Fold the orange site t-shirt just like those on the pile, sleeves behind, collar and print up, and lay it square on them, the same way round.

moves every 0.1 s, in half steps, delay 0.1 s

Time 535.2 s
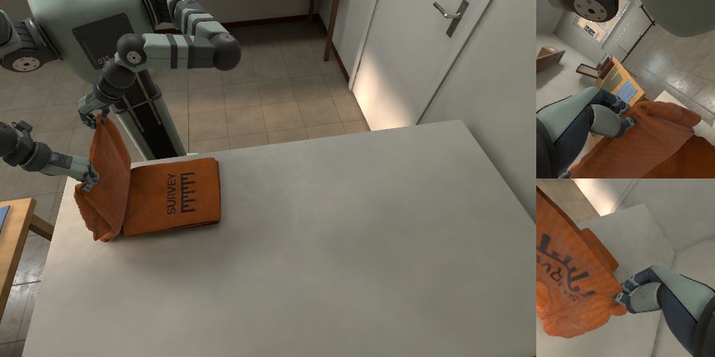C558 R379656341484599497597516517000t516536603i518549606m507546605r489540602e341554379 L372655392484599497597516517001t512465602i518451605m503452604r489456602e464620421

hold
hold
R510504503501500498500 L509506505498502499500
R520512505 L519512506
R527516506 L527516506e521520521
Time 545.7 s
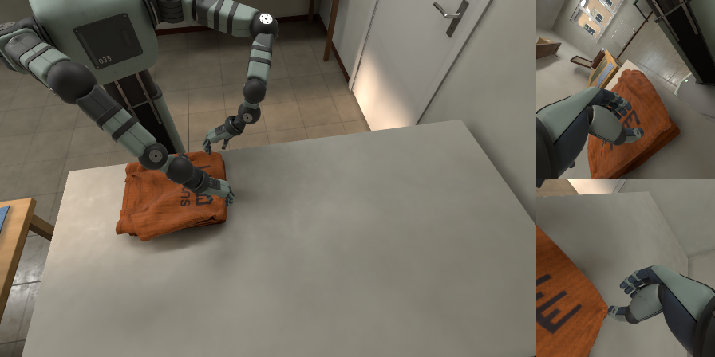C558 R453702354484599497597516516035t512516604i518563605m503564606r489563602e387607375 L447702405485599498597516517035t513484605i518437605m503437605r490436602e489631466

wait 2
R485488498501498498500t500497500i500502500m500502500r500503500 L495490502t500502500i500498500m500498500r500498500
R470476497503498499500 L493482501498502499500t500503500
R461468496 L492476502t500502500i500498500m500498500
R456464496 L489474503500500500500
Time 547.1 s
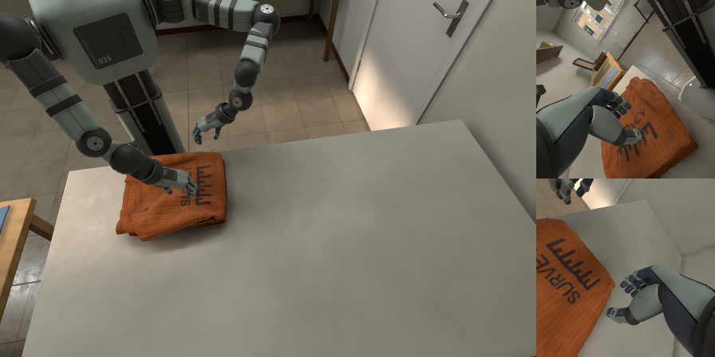C558 R424681349485599498597515517040t512513604i518565605m503565606r489566602e370576372 L441686405485599497597515516039t512486605i518435605m503435606r489434602e490626468

R416466487 L474472497
R416468487 L472474496
R417472488 L471476498
R419476489 L471478498
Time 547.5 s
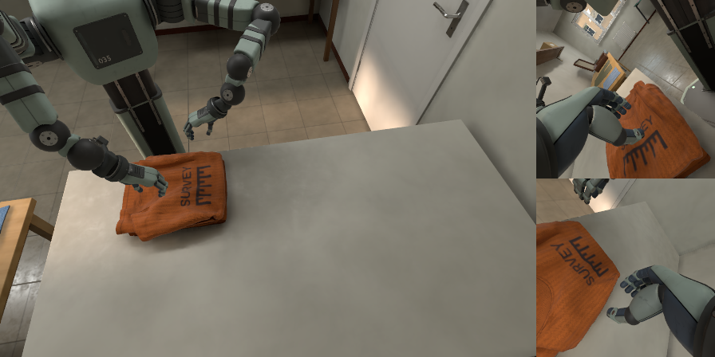C558 R406674347485599498597515518040t512513604i518565605m503565606r489566602e359567372 L436681404485599497597515517039t512486605i518435605m503435606r489434602e490624467

R425478490499502502500 L473480499
R432480490 L475482500
R439482491500500500500 L480484498
R448484494 L483488497
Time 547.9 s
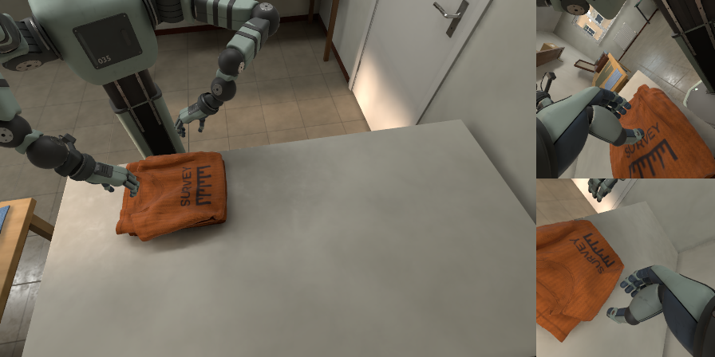C558 R390669344485599497597515517040t512513604i518565605m503565606r489566602e350562372 L430676404485599497597515517039t512486605i518435605m503435606r489434602e490623465

R470492497 L488492500
hold
hold
hold
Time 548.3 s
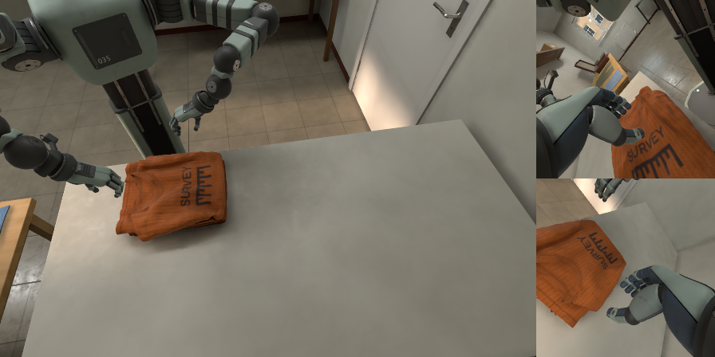C558 R385668343485599498597515517040t512513604i518565605m503565606r489566602e348561372 L428675403485599497597515517039t512486605i518435605m503435606r489434602e490623464

hold
hold
L499500502
hold
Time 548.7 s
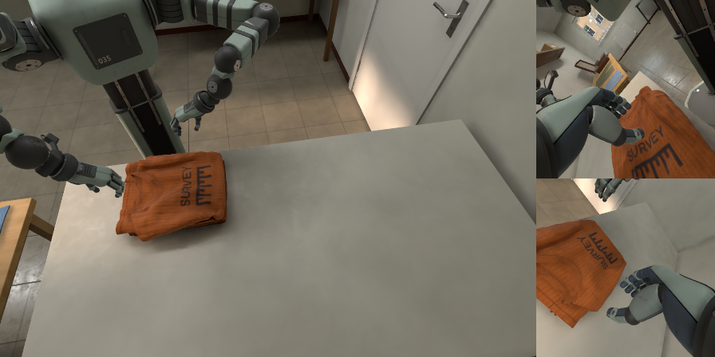C558 R385668343485599498597515517040t512513604i518565605m503565606r489566602e348561373 L429675403485599497597515517039t512486605i518435605m503435606r489434602e490623465

hold
R499498502
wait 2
Le497514496
Le496524495
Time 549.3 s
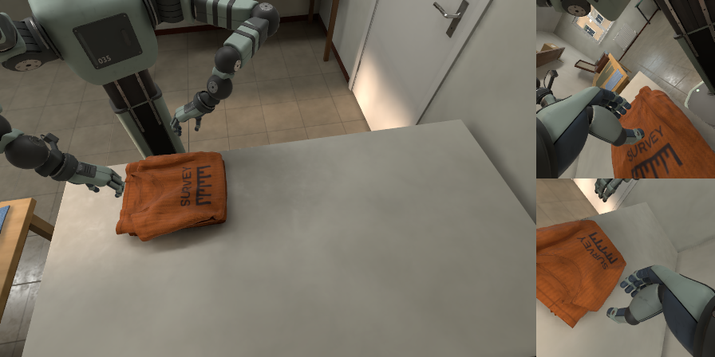C558 R386668343485599498597515517040t512513604i518565605m503565606r489566602e348561373 L429675403485599497597515517039t512486605i518435605m503435606r489434602e490624465

Rt501502500m500499500r500499500 Lt500499500i500501500m500501500r500501500e495526493
R493500501499500497500t501503500i500499500r500498500 L492500502500496500500t500497500i500502500r500502500
R488504498501500494500t501508499i500496500m500497499 L481502501500490500500t500499500i500501500r500501500
R482504495501500489500t500501500i500498500m500498500 L475504500500486500500m500501500
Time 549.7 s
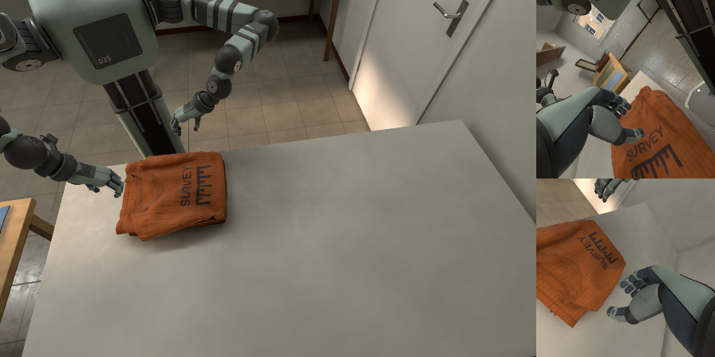C558 R385668343487599498598513517035t513516604i518564605m503564605r489565602e347561372 L427676403485599496597516520036t513485605i518436605m503435605r490436602e489628465

R478506494501500487500m500499500 L470504500500484500500i500501500m500501500r500501500
R476508494502500488500 L467504498500482500500
R476508494502500488500 L465506497501480498500
R476508494502500485500 L464508498501480498500
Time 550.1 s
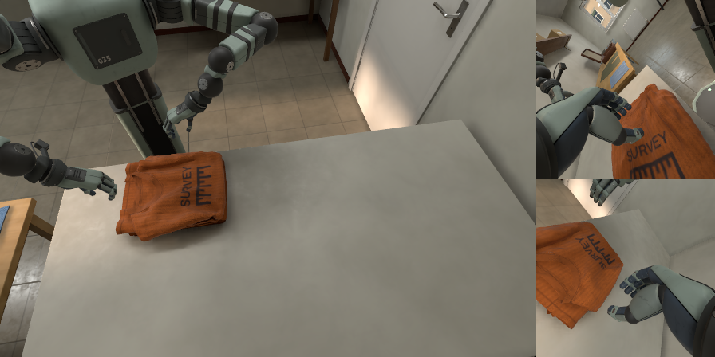C558 R380670341497600500598503517035t513516604i518563605m503563605r489564602e340564367 L421677402486599495593515533036t512485605i518437605m503436605r490436602e489631465

R476508494503500483500 L462508499500478500500
R473510492503500483500 L462510499500476500500
R473512492503500483500 L460512498501476498500
R474514493503500483500 L458514497499474497500t500499500
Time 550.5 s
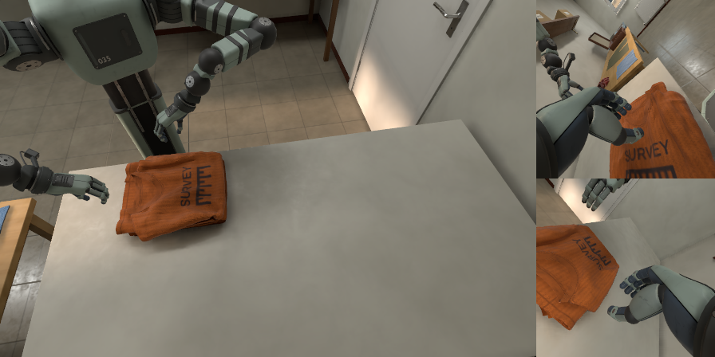C558 R375673339510599502598490517035t513516604i518563605m503563605r489564602e330569361 L412679401488599493586514549036t512485605i518437605m503436605r490436602e487634463

R474514493502500480500 L457514499499474497500
R476516494502500480500 L459514500500474500500
R476516494504500481500 L460516498500472500500
R478518494504500481500 L460520498501472498500
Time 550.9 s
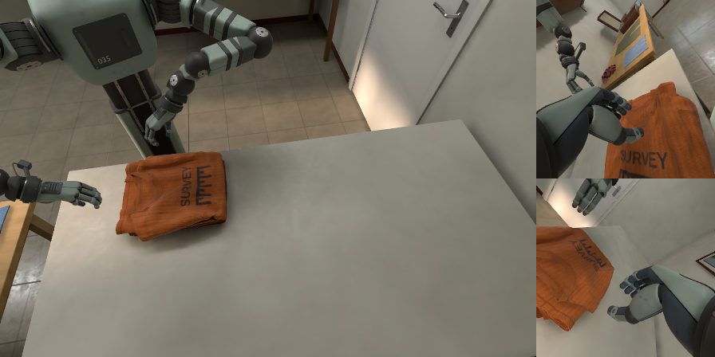C558 R371676338524597504595475517035t513516604i518563605m503563605r489564602e320578356 L403683400490599490574514566035t513484605i518437605m503436605r490436602e484639457

R480518495505500480500 L462522499501472498500
R484520496503500479500 L463522500499472497500e469534462
R486522497502500480500 L463524500499472497500e463536459
R488522498504500481500 L465526501501472498500e462534458
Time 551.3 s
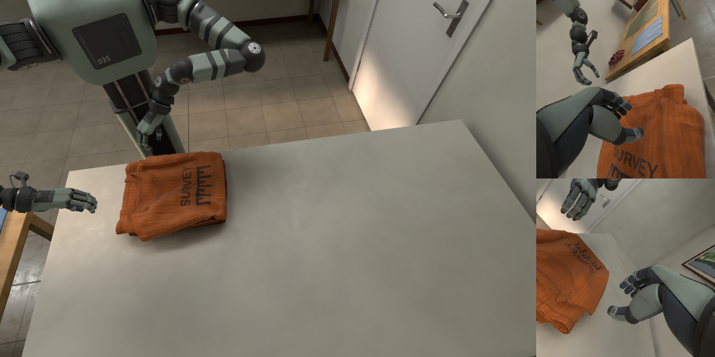C558 R367681336539592507590460516035t513516604i518563605m503563605r489564602e311590353 L395688400493599488558513580035t513484605i518437605m503436605r490436602e477646448

R489524499504500481500 L469528501501472498500
R493526501502500480500 L472528500499474497500
R495526502502500480500 L474528501499474497500
R497524501503500483500 L476530502499474497500e445538467
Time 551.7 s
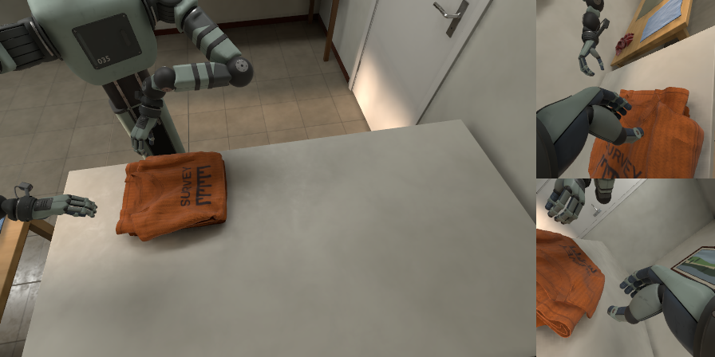C558 R366687335552585509583447515035t513516604i518563605m503563605r489564602e304604351 L388694399497599487540513591035t513484605i518437605m503436605r490436602e467652438

R497524501503500483500 L476530502501476498500e431560484
R496520503503500486500 L476522502500480500500e423594523
R498516503502500488500 L482520504498484499500e427604565
R500514504501500489500 L487522507499484497500e446574559
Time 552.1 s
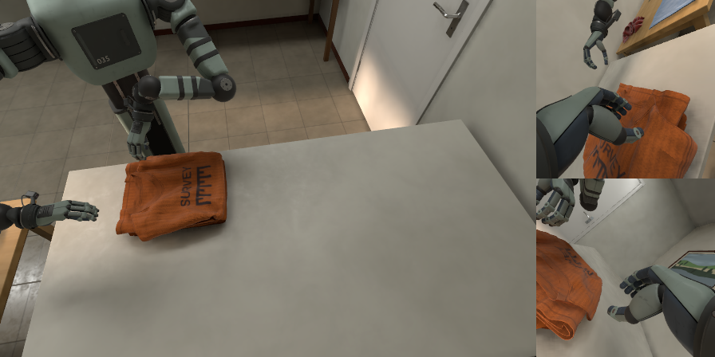C558 R365692335561578511577438513035t513516604i518563605m503563605r489564602e301616351 L383700398499599487525513596035t513484605i518437605m503436605r490436602e451670443

R501516503501500489500e489548508 L488520505499484497500e472528521
R501518503501500489500e487554511 L486520501500484500500e487504495
R497518501501502489500e491550511 L487520499500484500500e491498488
R497514501501502489500e494546510 L488518500498486499500e489496487
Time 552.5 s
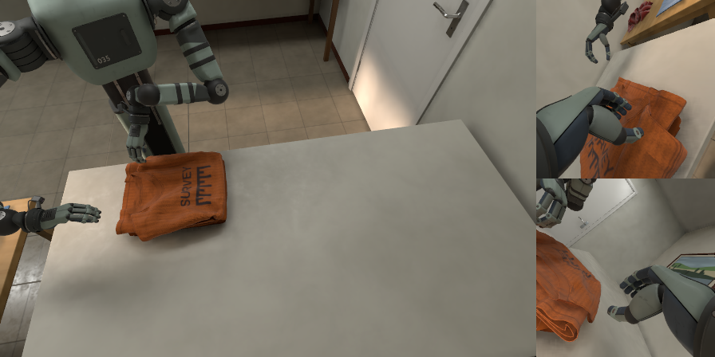C558 R365696335568573512572431512035t513516604i518563605m503563605r489564602e299627353 L380705398501599487513513598035t513484605i518437605m503436605r490436602e446674445

R500508504e498530508 L494510503498492499500e494498490
Le499498497
R503496504
hold
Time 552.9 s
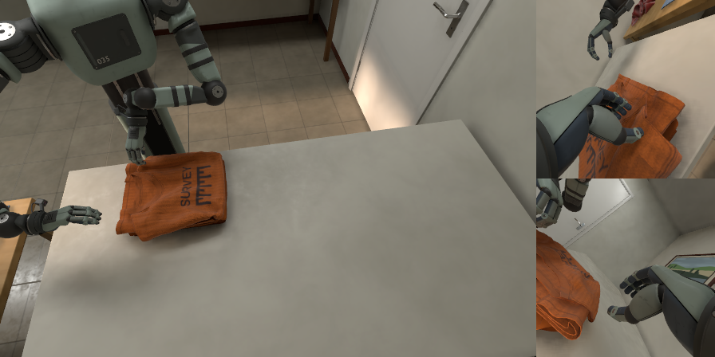C558 R365697335570571512570429512035t513516604i518563605m503563605r489564602e299630354 L379707398502599486510513599035t513484605i518437605m503436605r490436602e446674444

hold
hold
hold
R503498506
hold
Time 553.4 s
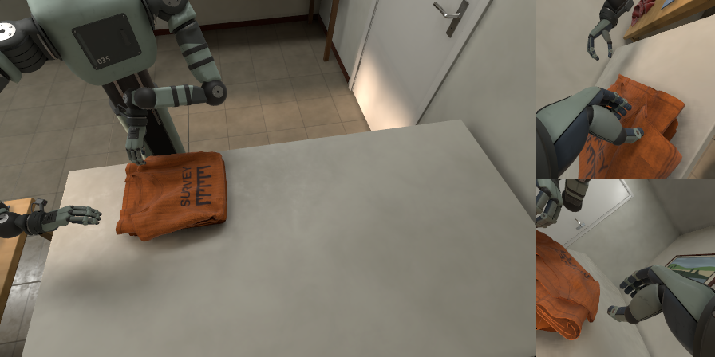C558 R365697335569571512570430512035t513516604i518563605m503563605r489564602e299630354 L379706398502599486510513599035t513484605i518437605m503436605r490436602e446674444

R503496504
hold
hold
L499504502
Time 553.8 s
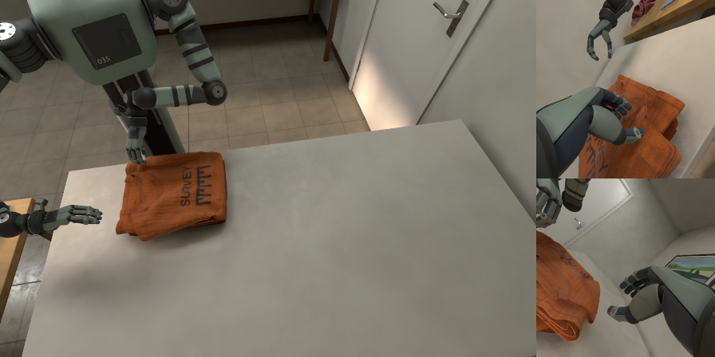C558 R365697335569571512570430512035t513516604i518563605m503563605r489564602e299629354 L379706398502599486510513599035t513484605i518437605m503436605r490436602e446674444

L499512502e513472468
L499516502e515460456
L501520503
L501522503
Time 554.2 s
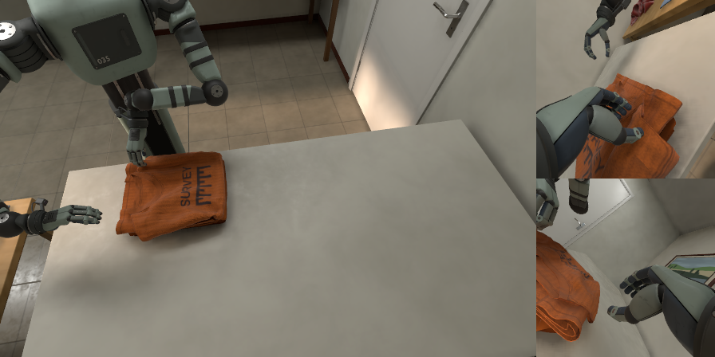C558 R365697335569571512570430512035t513516604i518563605m503563605r489564602e299629354 L379710398502599486510514599035t513484605i518437605m503436605r490436602e448666436

L501522503
L501522503
L502520501
L502518501500498500500
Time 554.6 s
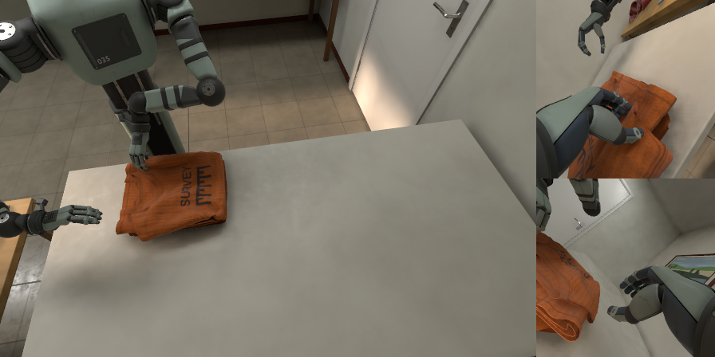C558 R365697335569571512570430512035t513516604i518563605m503563605r489564602e299629354 L379715398502599486510513599035t513484605i518437605m503436605r490436602e447656425

R501498503 L501514503
hold
L501500503
hold
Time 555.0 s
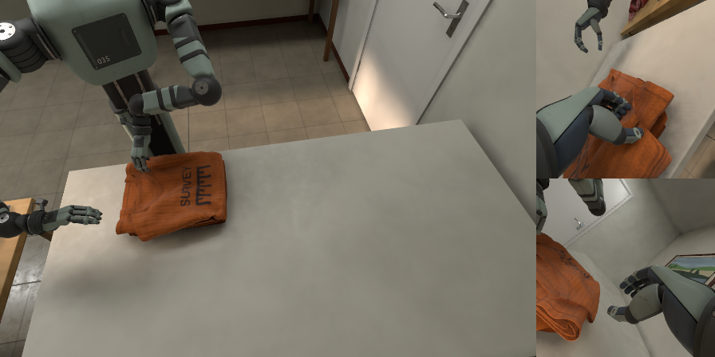C558 R365697335569571512570430512035t513516604i518563605m503563605r489564602e299629354 L379718398502599486509513599035t513484605i518437605m503436605r490436602e446653422

Lt500499500i500501500m500501500r500503500
Lt501490498i500506499m500503499r500506500
Lt501480495i499511497m500506498
Lt502476493i499513497m500508498r500504500
Lt503474490i499515496m500510498r500504500
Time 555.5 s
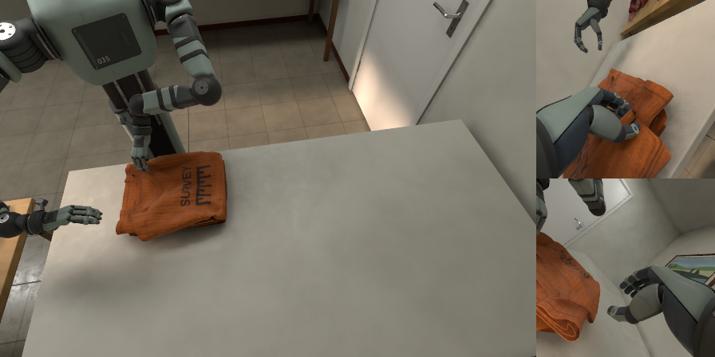C558 R365697335569571512570430512035t513516604i518563605m503563605r489564602e299629354 L379717398502599486509513599010t514467601i517447603m503442604r490442602e446653422

Lt502485494r500504500
Lt501487495i500511497m500507499r500505500
Lt501491496i500510497r500505500
Lt501488495i500511497m500505499r500505500
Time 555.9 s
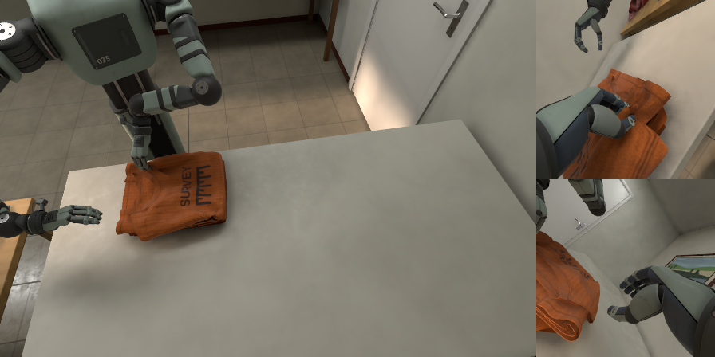C558 R365697335569571512570430512035t513516604i518563605m503563605r489564602e299629354 L379717398502599486509513599001t514462600i517449604m503449603r490448603e446653422

Lt501490496r500504500
Lt502483491i500515494m501507498r500503500
Lr500503500
Lt503476485i499520491m501509496
Lt503474484i499521491m500510496
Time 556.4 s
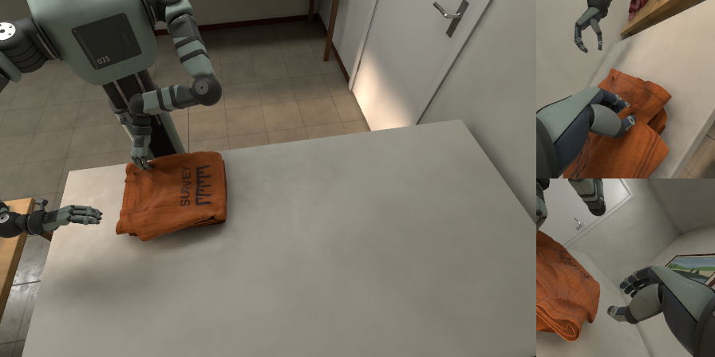C558 R365697335569571512570430512035t513516604i518563605m503563605r489564602e299629354 L379717398502599486509513599000t515462601i518450604m504450604r490453603e446653422

hold
Lt503473483i498522490m500510496r500502499
Lt504472482i501523489m500511495
Li500524489r500502500
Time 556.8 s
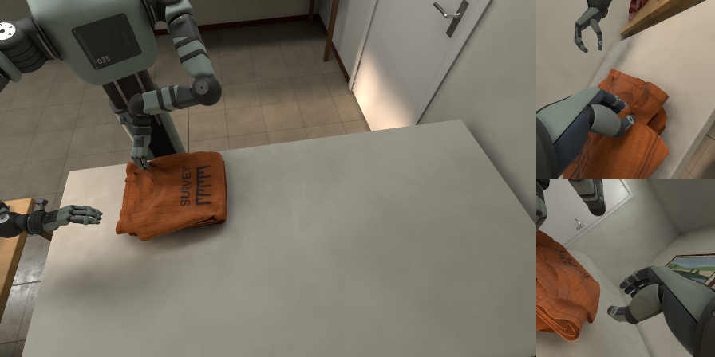C558 R365697335569571512570430512035t513516604i518563605m503563605r489564602e299629354 L379717398502599486509513599000t515462601i518450605m503451604r489454602e446653422

Lr500502500
Lm501511495r500502500
Lt504471481
Li498524488m502511495r500502500
L499496502
L501488503m501512495
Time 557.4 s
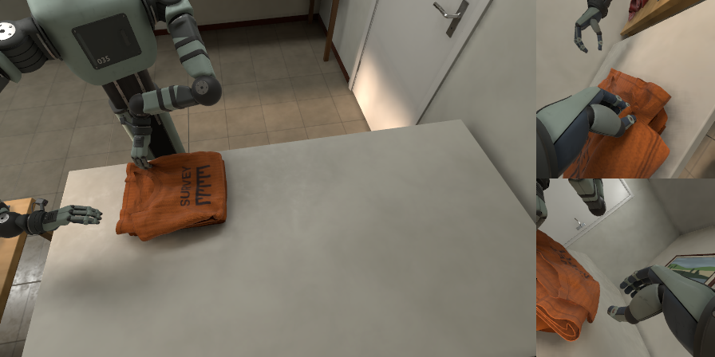C558 R365697335569571512570430512035t513516604i518563605m503563605r489564602e299629354 L379717398502599486509513599000t515462601i518450605m503452605r489456603e446654423

L503482502
L503480502t503470481
L502480501i498525488
L502482501t504470480
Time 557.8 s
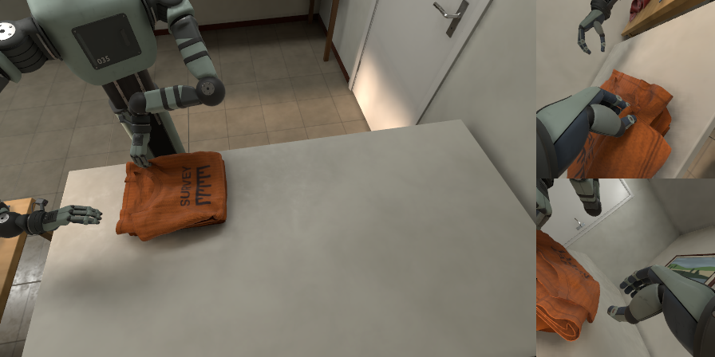C558 R365697335569571512570430512035t513516604i518563605m503563605r489564602e299629354 L380714398502599487509513599000t515462602i518450606m502452605r489457603e449660429

L502482501t504469480m502512494r500502499
L502480501i499526487
L502480501500502500500
L503480502t504469479
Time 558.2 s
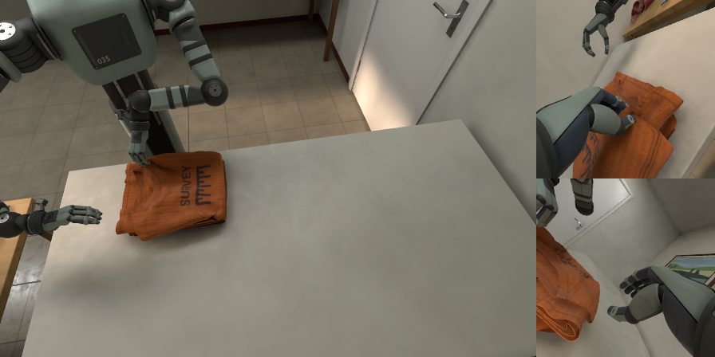C558 R365697335569571512570430512035t513516604i518563605m503563605r489564602e299629354 L380710397502599487509513599000t514462602i517450606m503452605r489458602e449667437

L502484501m501513494e501518526
Le504504509
L501498503i499527487m502513493
Lt504468479r500501500
